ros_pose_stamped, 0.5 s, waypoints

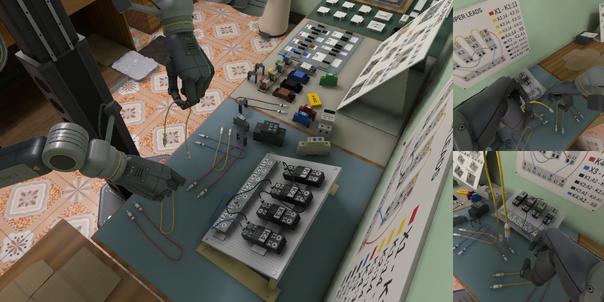R 399 -110 130, -9 34 -93, 97 26 0, 10, tips 18 30 106, 18 65 108, 6 44 74, -10 41 66, -22 39 60. L 394 -19 292, -9 -35 -93, -97 26 0, 0, tips 18 -40 106, 19 -51 107, 7 -44 68, -10 -41 60, -22 -40 54. Base. Camera 746 -315 734, -37 46 -80, 82 58 -5
right_pose: {position: {x: 0.3989, y: -0.1102, z: 0.1297}, orientation: {x: -0.598, y: -0.781, z: -0.111, w: 0.143}}
right_gripper: {position: 0.0097}
right_thumb: {thumb_x: 0.0177, thumb_y: 0.0296, thumb_z: 0.1061}
right_index: {index_x: 0.0175, index_y: 0.0650, index_z: 0.1077}
right_middle: {middle_x: 0.0065, middle_y: 0.0436, middle_z: 0.0743}
right_ring: {ring_x: -0.0100, ring_y: 0.0406, ring_z: 0.0655}
right_little: {little_x: -0.0215, little_y: 0.0389, little_z: 0.0597}
left_pose: {position: {x: 0.3938, y: -0.0194, z: 0.2917}, orientation: {x: 0.598, y: -0.781, z: 0.111, w: 0.145}}
left_gripper: {position: 0.0000}
left_thumb: {thumb_x: 0.0176, thumb_y: -0.0404, thumb_z: 0.1064}
left_index: {index_x: 0.0192, index_y: -0.0514, index_z: 0.1073}
left_middle: {middle_x: 0.0069, middle_y: -0.0442, middle_z: 0.0680}
left_ring: {ring_x: -0.0101, ring_y: -0.0414, ring_z: 0.0601}
left_little: {little_x: -0.0219, little_y: -0.0399, little_z: 0.0545}
base: {forward: 0.0000, left: 0.0000, turn_left: 0.000}

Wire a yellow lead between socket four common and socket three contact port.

right_pose: {position: {x: 0.3774, y: -0.0884, z: 0.2172}, orientation: {x: -0.698, y: -0.708, z: -0.029, w: 0.103}}
right_gripper: {position: 0.0094}
right_thumb: {thumb_x: 0.0176, thumb_y: 0.0293, thumb_z: 0.1065}
right_index: {index_x: 0.0175, index_y: 0.0643, index_z: 0.1084}
right_middle: {middle_x: 0.0064, middle_y: 0.0436, middle_z: 0.0745}
right_ring: {ring_x: -0.0100, ring_y: 0.0406, ring_z: 0.0657}
right_little: {little_x: -0.0210, little_y: 0.0390, little_z: 0.0590}
left_pose: {position: {x: 0.3941, y: -0.0192, z: 0.2916}, orientation: {x: 0.598, y: -0.781, z: 0.111, w: 0.145}}
left_gripper: {position: 0.0001}
left_thumb: {thumb_x: 0.0178, thumb_y: -0.0427, thumb_z: 0.1051}
left_index: {index_x: 0.0195, index_y: -0.0501, index_z: 0.1070}
left_middle: {middle_x: 0.0069, middle_y: -0.0442, middle_z: 0.0681}
left_ring: {ring_x: -0.0101, ring_y: -0.0420, ring_z: 0.0593}
left_little: {little_x: -0.0216, little_y: -0.0399, little_z: 0.0545}
base: {forward: -0.0001, left: 0.0000, turn_left: 0.000}
